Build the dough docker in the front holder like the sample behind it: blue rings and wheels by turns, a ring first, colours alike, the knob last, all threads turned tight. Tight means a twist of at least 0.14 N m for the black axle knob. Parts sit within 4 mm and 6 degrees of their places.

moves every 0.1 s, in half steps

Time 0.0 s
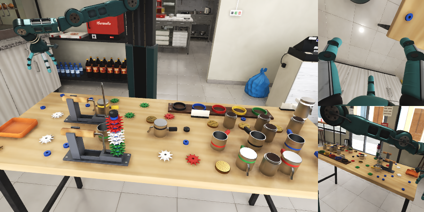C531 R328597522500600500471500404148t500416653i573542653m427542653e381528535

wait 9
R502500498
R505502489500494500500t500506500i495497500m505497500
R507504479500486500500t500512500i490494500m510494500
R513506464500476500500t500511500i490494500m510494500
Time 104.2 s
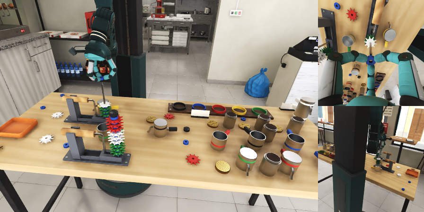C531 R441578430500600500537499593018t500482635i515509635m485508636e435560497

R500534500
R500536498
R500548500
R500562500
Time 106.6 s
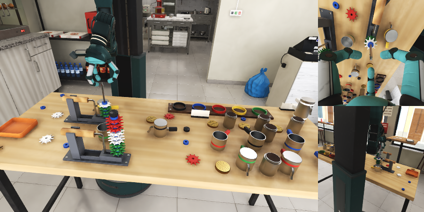C531 R441578429500600499538500593049t500467638i528516638m472516638e435560499

R469448477500504502500t500499500
R446474461502508500500
R426496448502508500500
R417524444500508500500
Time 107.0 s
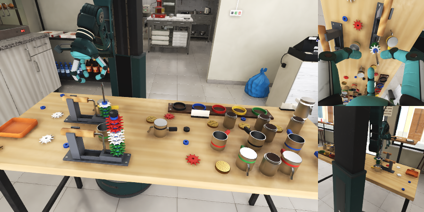C531 R429574421500600500542500591049t500467638i529517638m472516638e434559489

R419548445500508500500
R424562449
R426568452498504502500
R427572454498504502500
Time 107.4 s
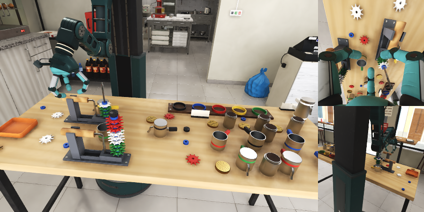C531 R413587411500600501546499589049t500467638i529517638m472516638e430558485

R427574454
R429574454498504500500
R431576457
R431578457496504501500
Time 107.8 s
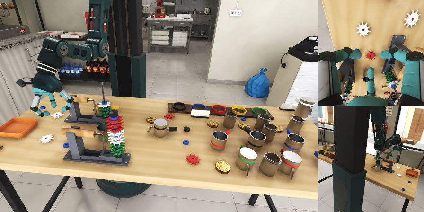C531 R399602402501600501548499588049t500467638i529517638m472516638e425556480

R436580459496504503500
R443582466498504502500
R452580472498504502500
R470568481
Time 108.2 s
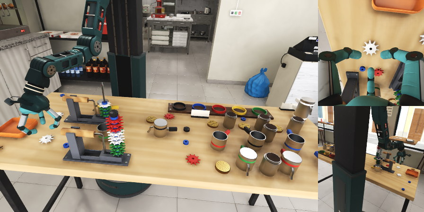C531 R387618395500600501551499586049t500467638i529517638m472516638e419552472

R486552488
R495528497498500500500
R500510500
hold
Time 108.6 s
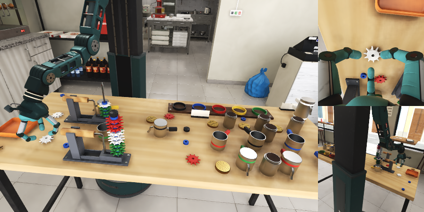C531 R386623394500600500551500586049t500467638i529517638m472516638e418550469

hold
R502512500
R502524498
R502534498
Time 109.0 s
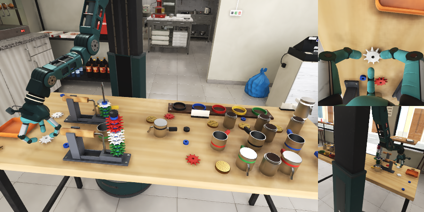C531 R386626394500600500551500586049t500467638i529517638m472516638e418550469

R502534500
R502528502
R500518500
hold
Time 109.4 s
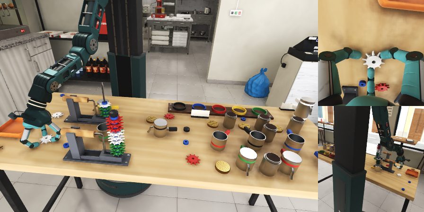C531 R387631394500600500551500586049t500467638i529517638m472516638e417549466

hold
hold
Rt500505499i496498499m504498499
hold
hold
